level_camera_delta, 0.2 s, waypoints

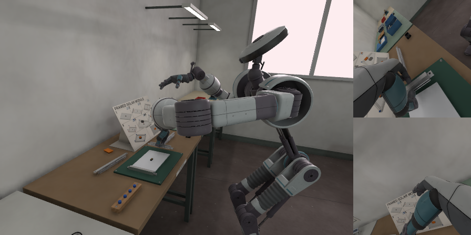R -44 220 1415, -49 43 -76, -81 9 58, 119, tips 21 -14 152, 30 130 154, 6 130 155. L -83 538 1105, -28 95 -14, -26 -22 -94, 6, tips 24 -38 133, 27 -75 135, 9 -56 79. Camera 1385, 1 30 95, 100 -4 0

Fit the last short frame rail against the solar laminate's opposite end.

R500500500t500500500 L503511501499500499494t501494498i501506497m500500500
